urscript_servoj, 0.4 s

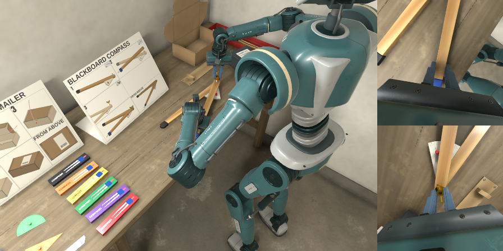R joints 71 12 -92 71 -105 78 -88, 498 -29 62, -1 1 -100, 53 85 0, 17. L joints -15 61 -23 127 -131 55 -13, 305 235 27, 25 -35 -90, -81 -59 0, 22. Torso joints 461. Base. Camera -357 776 976, 54 -40 -74, -59 -80 0
servoj([1.2416, 0.2173, -1.6095, 1.2415, -1.8270, 1.3652, -1.5277]) # right
rq_move(216) # right
servoj([-0.2551, 1.0658, -0.3954, 2.2116, -2.2780, 0.9675, -0.2270]) # left
rq_move(204) # left
set_torso([0.461])
set_base([0.000, 0.000, 0.0000])

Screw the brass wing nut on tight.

servoj([1.2254, 0.2095, -1.6182, 1.2208, -1.8362, 1.3453, -1.5359]) # right
rq_move(255) # right
servoj([-0.2543, 1.0658, -0.3956, 2.2123, -2.2785, 0.9697, -0.2258]) # left
rq_move(255) # left
set_base([0.000, 0.000, 0.0001])
